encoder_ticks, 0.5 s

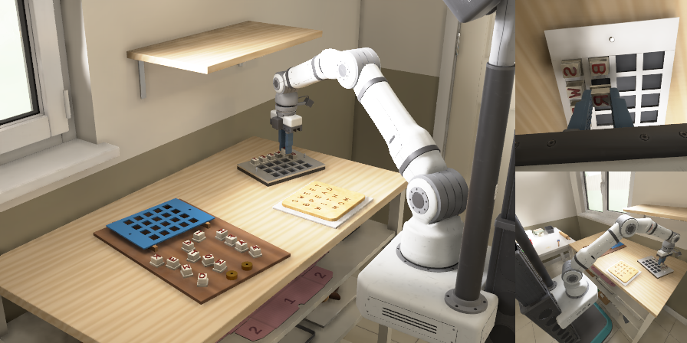R joints 26 49 66 0 65 84, 669 -302 59, 0 0 -100, -94 34 0, 22. Torso joints 405. Base. Camera -370 1370 834, 52 -76 -40, -82 -57 0
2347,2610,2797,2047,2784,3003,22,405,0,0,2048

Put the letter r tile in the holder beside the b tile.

2347,2620,2806,2047,2764,3003,0,405,0,0,2048
